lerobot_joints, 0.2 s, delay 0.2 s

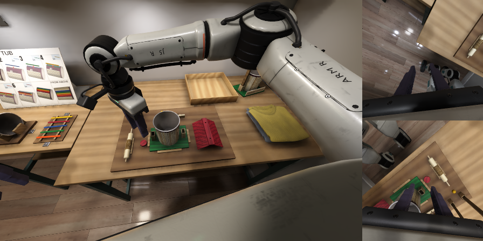R joints 102 2 -99 81 -76 84 -47, 437 54 145, -1 0 -100, 83 56 -1, 49. L joints 39 83 -25 121 -81 105 -117, 324 377 170, -6 -8 -99, 45 -89 4, 44. Torso joints 346. Base. Head -16 50. Camera 144 -21 510, 61 -18 -77, -28 -96 0
{"right_j1.pos": 102.3, "right_j2.pos": 2.0, "right_j3.pos": -99.3, "right_j4.pos": 81.1, "right_j5.pos": -76.1, "right_j6.pos": 83.6, "right_j7.pos": -46.6, "right_grip.pos": 38, "left_j1.pos": 39.1, "left_j2.pos": 83.3, "left_j3.pos": -24.6, "left_j4.pos": 121.3, "left_j5.pos": -80.8, "left_j6.pos": 105.4, "left_j7.pos": -116.6, "left_grip.pos": 34, "t1.pos": 346.1, "forward.pos": 0.0, "left.pos": 0.0, "turn_left.pos": 0.0, "pan.pos": -16.1, "tilt.pos": 50.3}

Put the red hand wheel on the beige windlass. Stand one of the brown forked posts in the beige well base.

{"right_j1.pos": 98.5, "right_j2.pos": -0.8, "right_j3.pos": -103.1, "right_j4.pos": 76.9, "right_j5.pos": -78.5, "right_j6.pos": 79.2, "right_j7.pos": -31.4, "right_grip.pos": 38, "left_j1.pos": 54.5, "left_j2.pos": 60.1, "left_j3.pos": -37.5, "left_j4.pos": 109.6, "left_j5.pos": -91.6, "left_j6.pos": 113.0, "left_j7.pos": -97.4, "left_grip.pos": 34, "t1.pos": 346.2, "forward.pos": -0.1, "left.pos": 0.0, "turn_left.pos": 0.0, "pan.pos": -15.9, "tilt.pos": 50.3}
